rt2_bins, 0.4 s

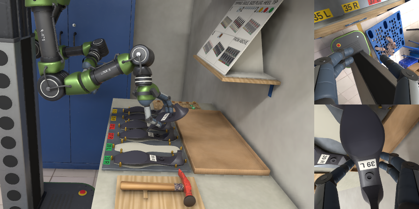R 517 -305 945, 59 13 -80, 55 65 52, 53, tips 0 -35 145, 12 36 146, -12 34 146. L 197 26 932, -3 -42 -91, -43 -81 39, 58, tips 0 39 146, 12 -37 147, -12 -37 147. Base. Camera 374 -1227 1321, 12 94 -33, 99 -9 9

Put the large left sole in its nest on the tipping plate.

0 112 129 120 90 165 184 178 128 128 128 128 128 128 128 128 128 128 128 128 128 128 128 137 128 128 128 128 128 128 128 128 128 128 128 128
